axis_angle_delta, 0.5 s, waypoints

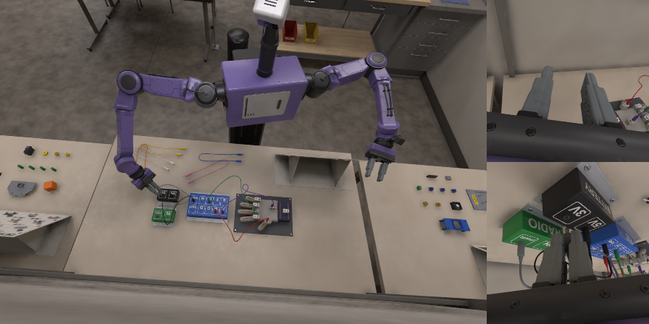R 317 -538 885, 44 45 -78, -71 70 1, 10. L 513 351 1173, 81 -54 -24, -55 -83 0, 36. Base. Camera 774 -268 1960, -45 14 -88, 19 98 6

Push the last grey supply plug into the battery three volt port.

right position: 0.1 0.0 -0.8; rotation: -0.98 -0.07 0.18 0.3; gripper: 0.0
left position: 0.0 0.0 0.0
base: 0.0 0.0 0.0
